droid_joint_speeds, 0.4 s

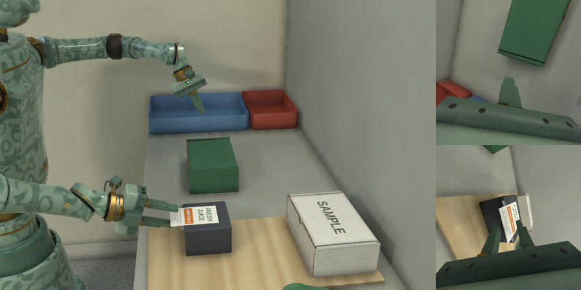R joints 70 84 -96 120 -24 -37 37, 537 -376 94, 93 14 -34, 34 1 94, 34. L joints 97 35 -84 85 99 -82 -13, 654 155 160, 40 -20 -90, -92 -7 -39, 0. Torso joints 249. Base. Camera 555 -1325 714, 9 90 -42, 99 -11 -1

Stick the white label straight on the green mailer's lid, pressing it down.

[0.00, 0.00, 0.00, 0.00, 0.01, 0.00, -0.01, 1.00, 0.00, 0.00, 0.00, 0.00, 0.00, 0.00, 0.00, 1.00, 0.000, 0.000, 0.000, 0.000]
